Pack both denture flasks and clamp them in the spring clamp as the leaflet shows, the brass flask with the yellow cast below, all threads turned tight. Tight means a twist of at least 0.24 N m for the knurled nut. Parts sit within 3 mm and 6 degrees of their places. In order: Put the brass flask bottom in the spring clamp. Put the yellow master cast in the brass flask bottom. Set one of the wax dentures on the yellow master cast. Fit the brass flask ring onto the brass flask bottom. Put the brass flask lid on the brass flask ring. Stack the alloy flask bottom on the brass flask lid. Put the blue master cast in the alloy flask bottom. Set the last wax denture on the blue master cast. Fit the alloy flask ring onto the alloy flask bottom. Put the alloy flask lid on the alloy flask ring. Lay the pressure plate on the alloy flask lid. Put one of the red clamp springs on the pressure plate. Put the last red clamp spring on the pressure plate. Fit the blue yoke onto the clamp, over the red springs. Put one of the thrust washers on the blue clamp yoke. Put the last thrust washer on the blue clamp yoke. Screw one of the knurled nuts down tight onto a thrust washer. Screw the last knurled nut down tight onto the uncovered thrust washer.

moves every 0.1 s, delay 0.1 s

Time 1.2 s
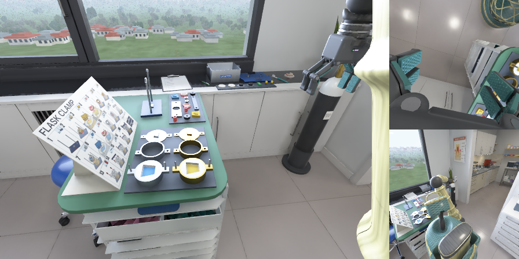C536 R597551373500600501401500487112e522459285 E493536

hold
E492500
E470499
E440498
E408496
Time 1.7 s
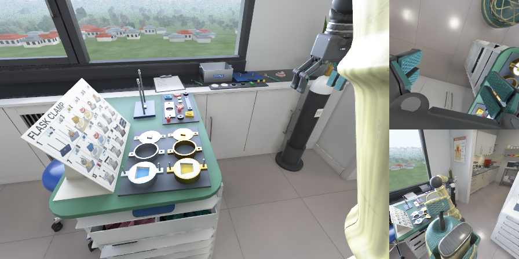C536 R581551383499600501403500476112e515459287 E487536

E381495
E362494
E353494
E356494
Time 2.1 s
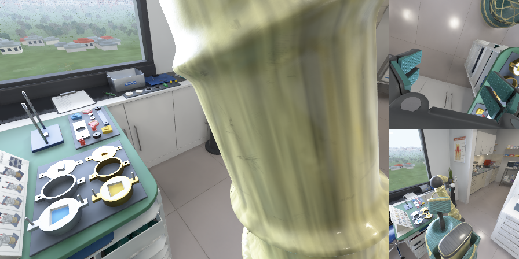C534 R486551402499600500430500428112e482460286 E454534

E371495
E396496
E429497
hold
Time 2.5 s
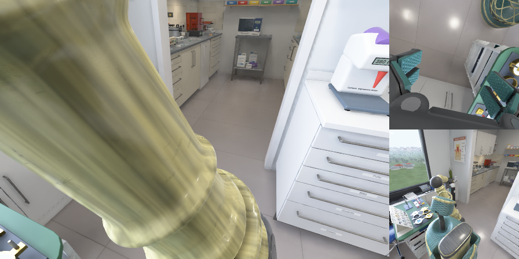C533 R405552374499600500473500404112e456460270 E426533

hold
hold
hold
hold
hold
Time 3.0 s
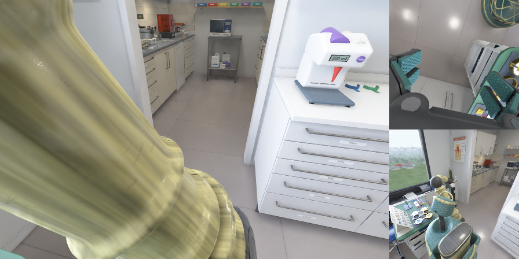C533 R397552368499600500478500402112e454460268 E423533

hold
E506501
E524503
E553505
E586508
E615511
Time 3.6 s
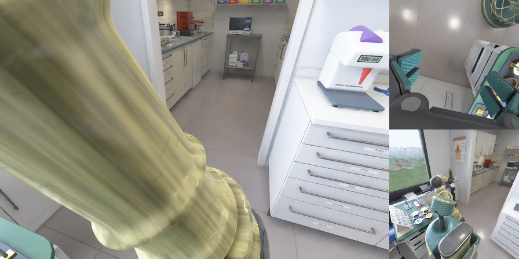C534 R425552386499600500460500408112e462460276 E434534

E636513
E647514
E647514
E636513
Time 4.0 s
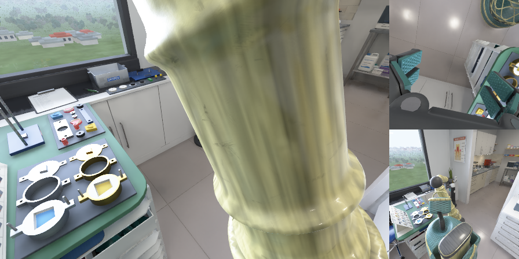C537 R530550400499600500414500448112e497459289 E469538

E614511
E584508
E550505
hold
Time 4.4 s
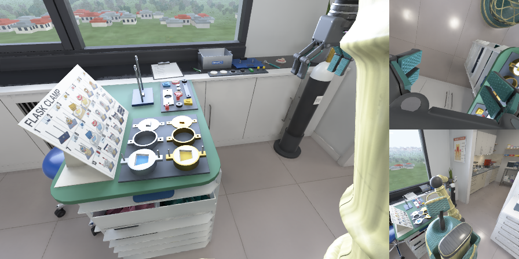C540 R598549373500600501401500488112e522458286 E493540

hold
hold
hold
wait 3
Re510495493
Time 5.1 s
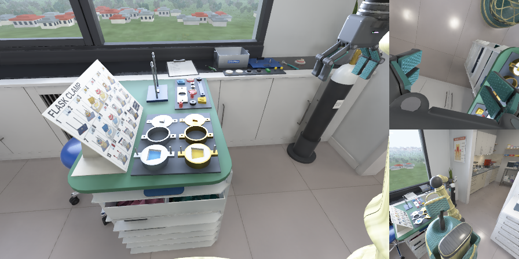C540 R602549370500600501400500491112e524458285 E495540

Re520490487
Re523490485
hold
hold
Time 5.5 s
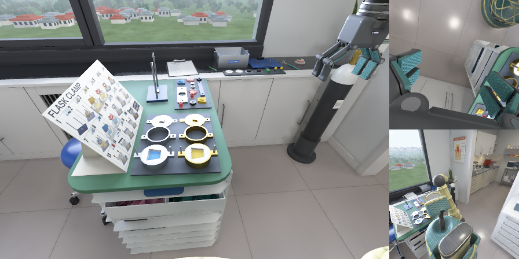C540 R602549370499600501400500491112e531454280 E495540

hold
hold
hold
hold
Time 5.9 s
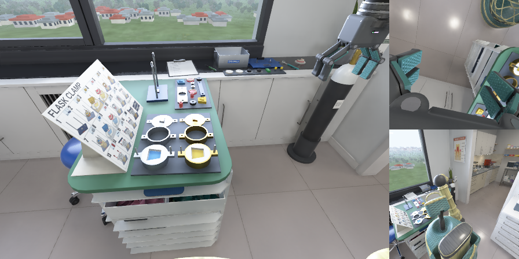C540 R602549370500600501400500491112e531454280 E495540

B500500499
B500500494
B500500487
B500500479
B500500471
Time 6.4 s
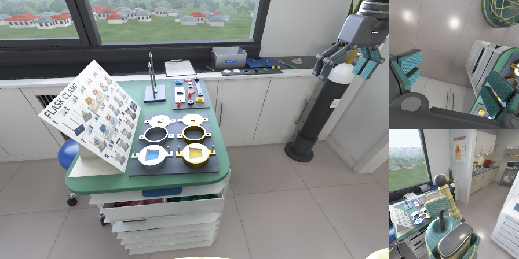C540 R602549370500600501400500491112e532454280 E495540

R501499499 B500500463
B500500457
B500500450
R500500499 B500500444
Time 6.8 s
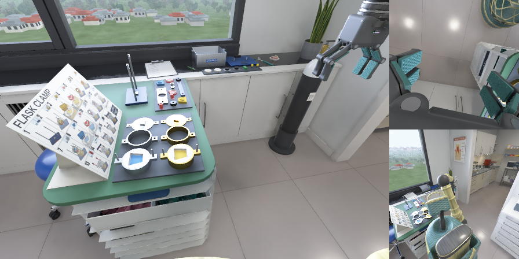C540 R602549370500600501400500491112e533454279 E495540

B500500438
B500500433
B500500430
B500500426
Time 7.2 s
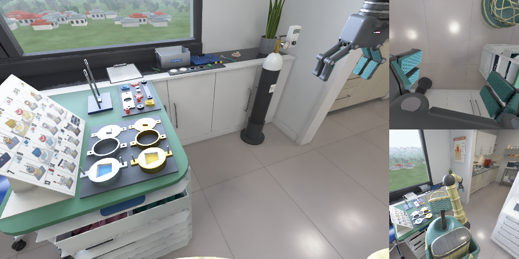C540 R603549370499600501400499491112e533454279 E495540

B500500422
R501500499 B500500420
B500500419
B500500418
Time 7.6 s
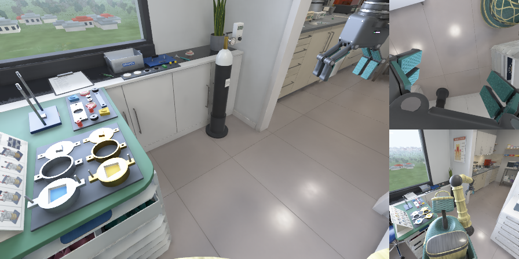C540 R603549370499600501400499491112e534454279 E495540

B500500419
B500500420
R499499500 B500500422
B500500425
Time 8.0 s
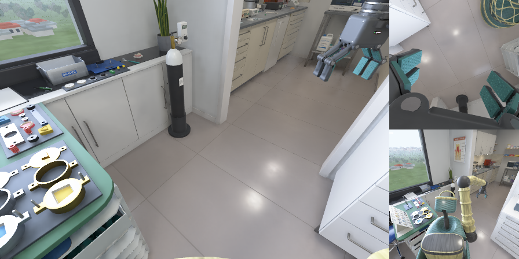C540 R603549370499600501400499491112e532454280 E495540

B500500428
B500500432
B500500436
B500500441
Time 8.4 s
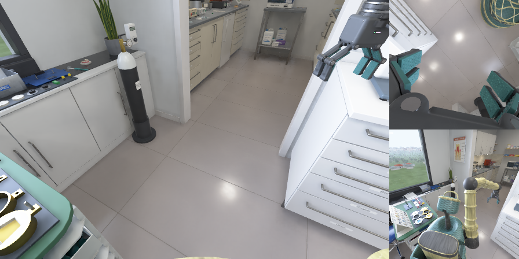C540 R603549370499600501400499491112e533454279 E495540

B500500447
R499500500 B500500453
B500500460
R498499500 B500500467
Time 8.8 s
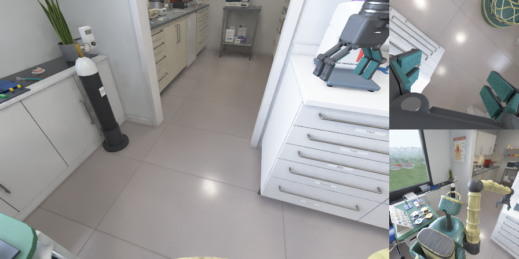C540 R603549370499600501400499491112e532454280 E495540

B500500474
R499500501 B500500482
R498500501 B500500490
R498500501
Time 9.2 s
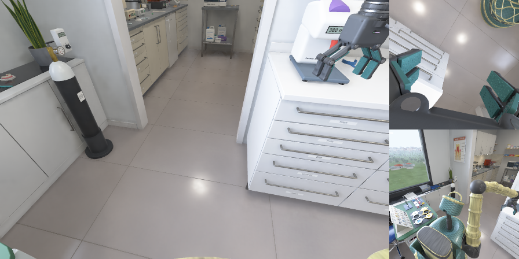C540 R602549370499600501400499491112e531454280 E495540

hold
hold
hold
R500499500
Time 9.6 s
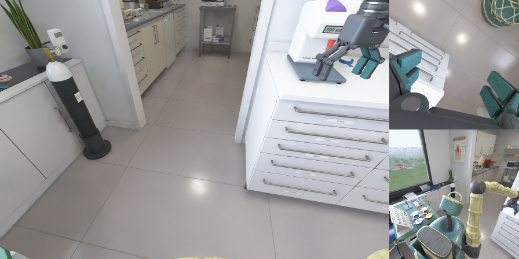C540 R602549370499600501400500491112e531454280 E495540

R499494500e500495500
R499487500e500487500
R500481499e500481500
R500477499e500479499
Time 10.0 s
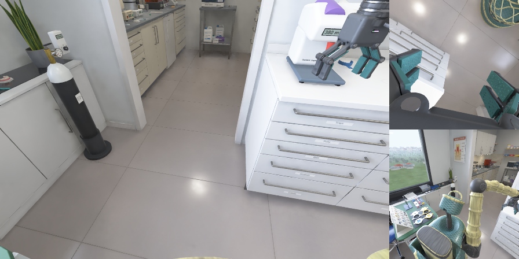C540 R602549370500600501400500491112e531454280 E495540

R500474500e500479498
R500476500e500480499
R499479500e500480500
R500481500e500480500
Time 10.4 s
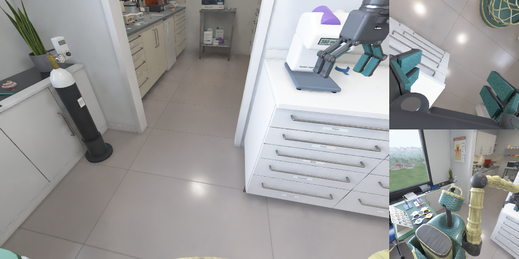C540 R602547370499600501400500491112e531454279 E495540

R501481500e501480500
R500481500e501480500
R500480500e500480500
R499480500e499480500
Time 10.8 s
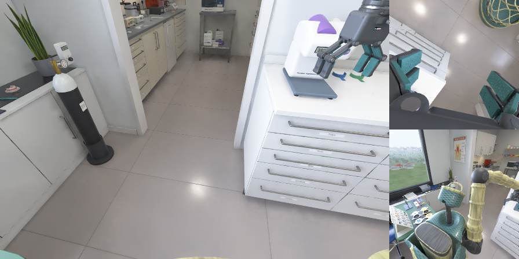C540 R602547370500600501400500491112e531454279 E495540

R499480500e499480500
R500482499e500480501
R500487499e500481502
R500493500e500489502
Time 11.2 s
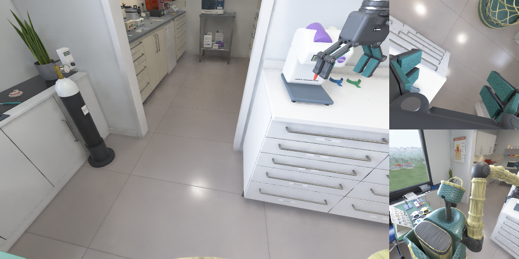C540 R602549370500600501400500491112e531455280 E495540

hold
hold
hold
hold
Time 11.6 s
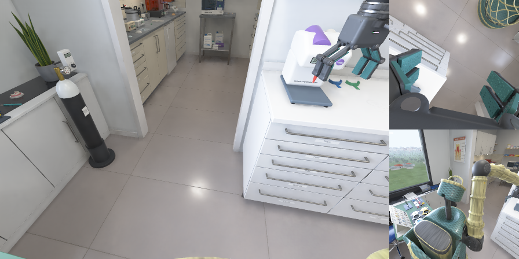C540 R602549370499600501400500491112e531454280 E495540

R499500500
B505500499
R499499500 B516500498
R499500502 B529500497
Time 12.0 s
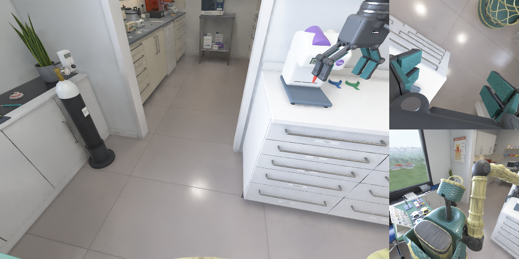C540 R602549370499600501400500491112e531454281 E495540

B540500496
B549500496
B556500495
B560500494
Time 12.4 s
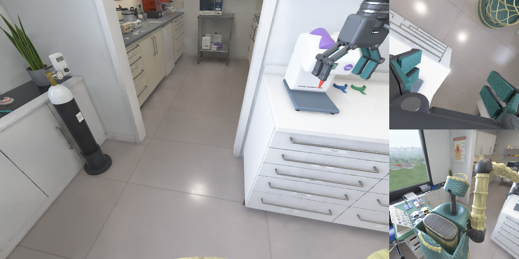C540 R602549370500600501400500491112e531454280 E495540

B561500494
B559500495
B554500495
B545500496
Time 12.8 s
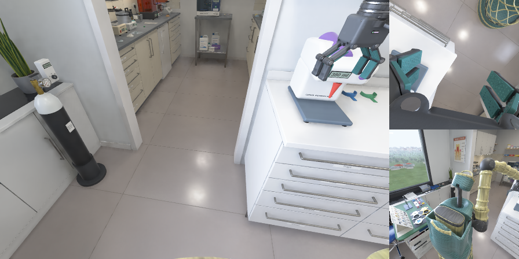C540 R602549370500600500400500491112e531454280 E495540

B535500497
B523500498
B510500499
B505500503
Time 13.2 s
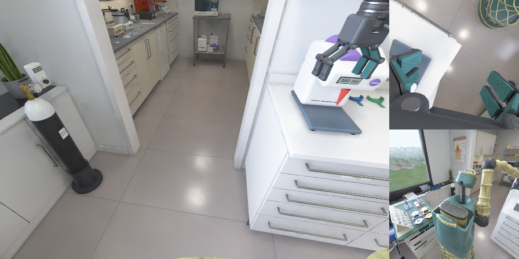C540 R602549370500600500400500491112e531454280 E495540

B508500509
B513500515
B519500520
B525500526
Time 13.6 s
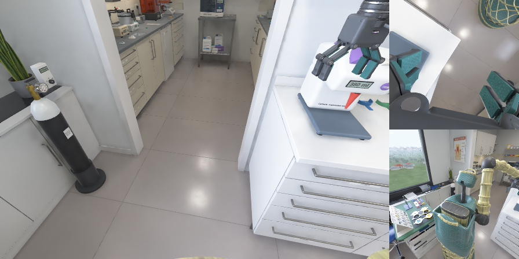C540 R602549370499600501400499491112e532454278 E495540

R499499500 B531501531
R498500502 B536501537
B542501540
B547502545
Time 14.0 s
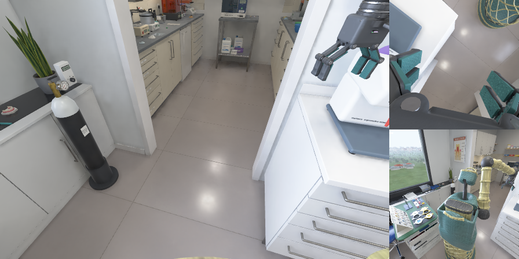C540 R602549371499600501400500491112e532454277 E495540

B552502551
B555503554
B559503558
B563503559
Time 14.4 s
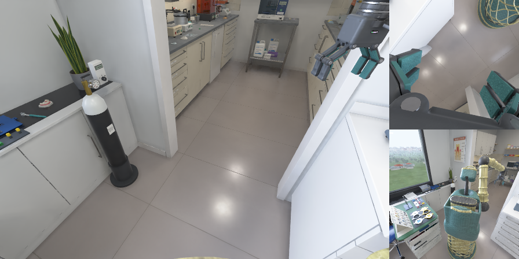C540 R602549371499600501400500491112e531454280 E495540

R498500500 B565504563
R498499500 B568504567
B569504566
B571505569
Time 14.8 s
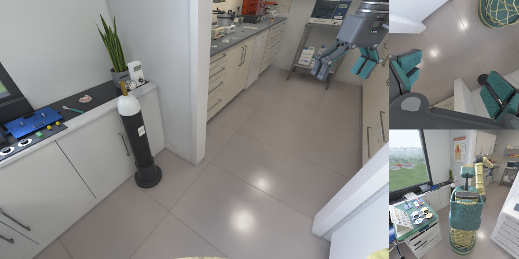C540 R601549371499600501400500491112e531454280 E495540

B572505569
B572505568
B572505569
B571505568
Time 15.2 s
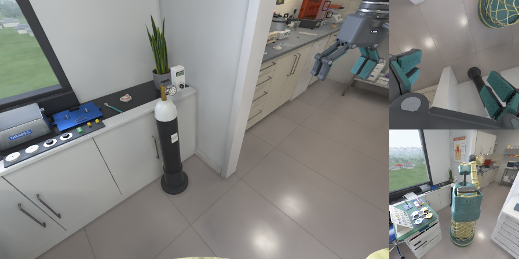C540 R601549371499600500400499491112e530454280 E495540

B569505567
B568505565
B566504562
B563504560
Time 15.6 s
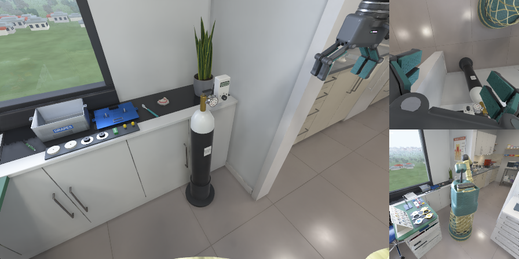C540 R601549371500600500400500491112e531454280 E495540

B561504559
R499499499 B557504554
B554503551
B549503546
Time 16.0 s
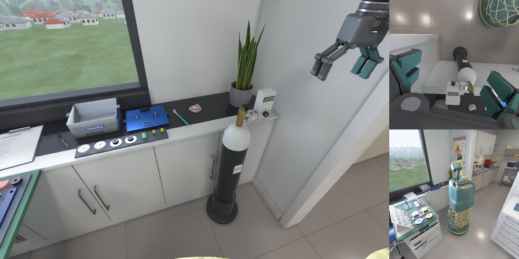C540 R601549371500600500400500491112e531454280 E495540

B544503542
R500499498 B539502536
B534502530
B529501525
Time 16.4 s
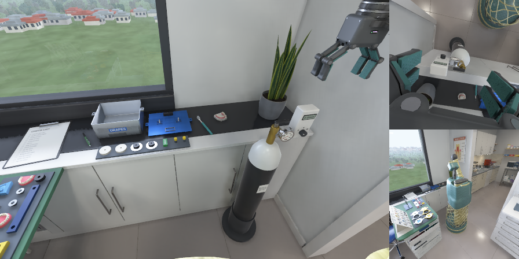C540 R602549371500600500400500491112e532454278 E495540

B523501518
B517501514
R501499497 B511501509
B505501504
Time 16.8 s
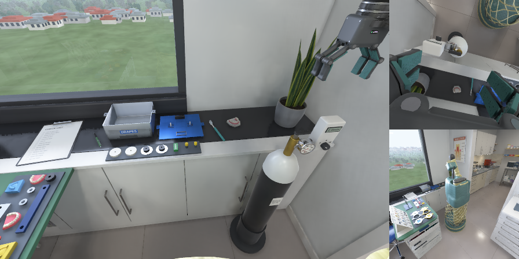C540 R602549370500600500400500491112e531454280 E495540

B501501504
B500501511
B501501519
B502501526
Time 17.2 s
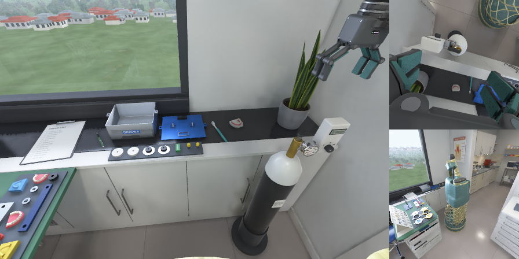C540 R602549370499600501400499491112e531454280 E495540

R498500501 B503501532
B504501538
B504501545
R499500501 B504501551
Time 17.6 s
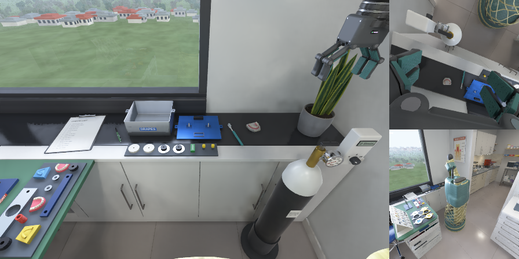C540 R602549370499600501400499491112e531454280 E495540

B505501557
R499499500 B506501561
B507501565
B507501569
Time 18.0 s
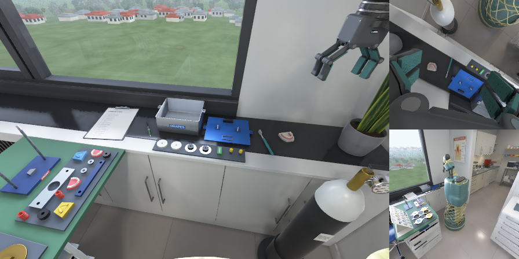C540 R602549371499600501400500491112e531454280 E495540

R498500500 B507501573
B507501577
B507502578
B507502580
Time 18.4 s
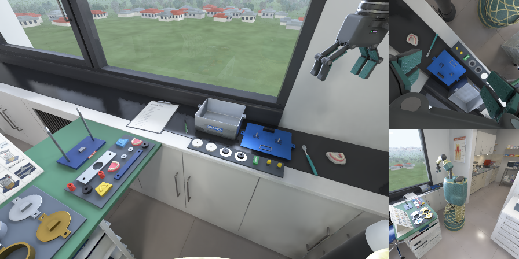C540 R601549371500600500400500491112e533454279 E495540

B507502580
R500499500 B507502580
B507502578
B507502578
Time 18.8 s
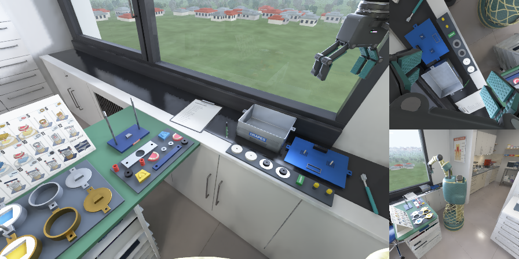C540 R601549371500600500400500491112e531454280 E495540

B507502575
B506502572
B506502570
B505502565
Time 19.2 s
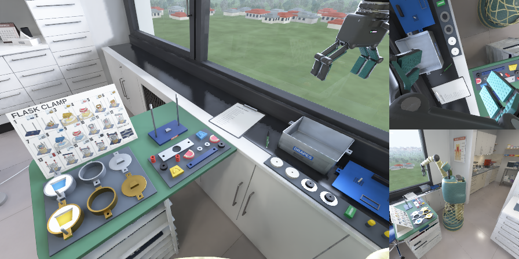C540 R601549371500600500400500491112e531454280 E495540

B505502559
B505502556
R500500499 B503502548
B502502542
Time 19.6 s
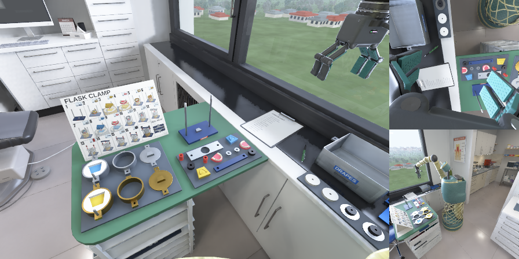C540 R601549371500600500400500491112e531454280 E495540

B502502538
B502502530
R500500500 B501502522
B500502514
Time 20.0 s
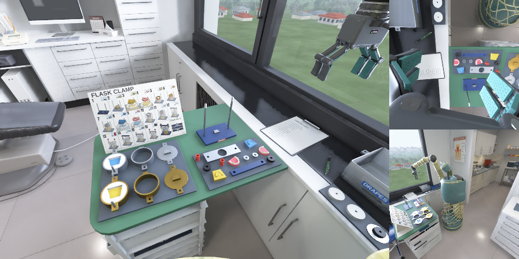C540 R602549370500600500400500491112e531454280 E495540

R502499498
hold
hold
hold
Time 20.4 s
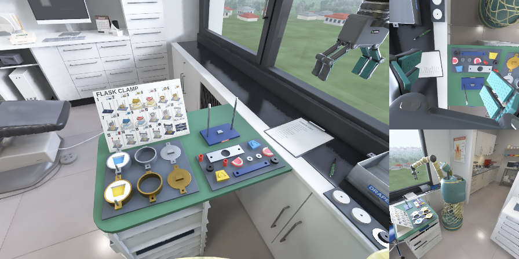C540 R602549370500600501400500491112e531454280 E495540

hold
hold
hold
B500500500
R499501500
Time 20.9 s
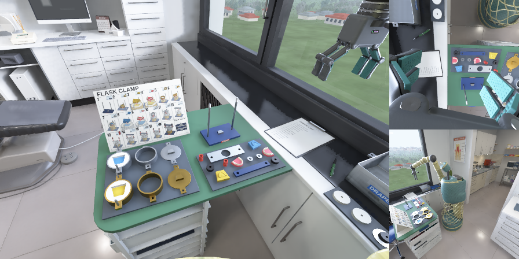C540 R602549370499600501400500491112e531454280 E495540

R496503501499498500500
R493507503497496499500
R490512505496495499500e501502507
R486516506495493499500e502502508
